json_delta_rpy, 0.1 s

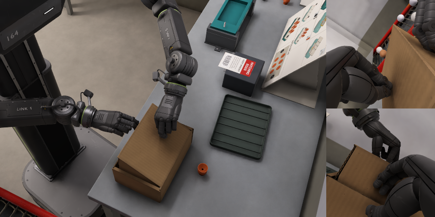R 390 42 102, 60 41 -69, 71 12 69, 25, tips 12 20 104, 20 59 105, 5 56 104, -8 34 56, -18 33 50. L 490 63 135, 25 -33 -91, -17 91 -38, 0, tips 12 -35 104, 19 -40 105, 5 -41 105, -8 -34 53, -18 -33 48. Base. Camera 797 -353 989, -34 46 -82, 80 60 0

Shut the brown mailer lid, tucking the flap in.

{"right": {"grip": 0.36, "middle": {"middle_x": -0.5, "middle_y": 1.8, "middle_z": 0.3}}, "left": {"thumb": {"thumb_x": 0.4, "thumb_y": -2.7, "thumb_z": -1.8}, "index": {"index_x": -0.6, "index_y": 1.4, "index_z": -0.7}}}
